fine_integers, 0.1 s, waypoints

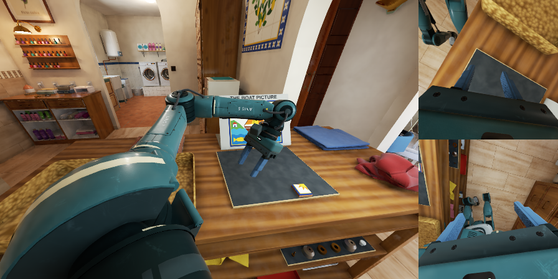R 357 -214 398, 0 0 -100, 0 -100 0, 110. L 389 312 123, -43 8 -90, 14 99 2, 58. Base. Head 57 30. Camera 79 76 442, 47 73 -50, 84 -55 0
35706,-21439,39817,31407,0,8,11000,38856,31211,12272,-1897,-26824,-662,5809,0,0,0,9942,5230

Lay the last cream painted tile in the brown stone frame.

35711,-21445,39823,31418,1,5,11000,40705,26778,12263,-6578,-26135,-1654,5909,-33,17,0,9907,5231
